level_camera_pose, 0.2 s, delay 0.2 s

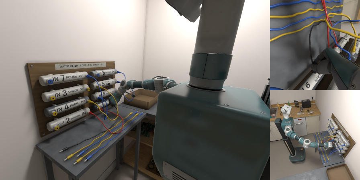R -173 412 974, -42 69 59, -39 44 -81, 0, tips 19 42 125, 17 51 125, 7 45 62, -10 43 56, -22 42 51. Base. Camera 505, 1 27 96, 100 -5 0
R457603494458569559461544419000t500500500i500500500m500500500r500500500l500500500 B500500500

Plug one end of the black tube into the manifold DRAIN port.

R453602495456568559461544419000t499529485i505473485r499499500l501500501
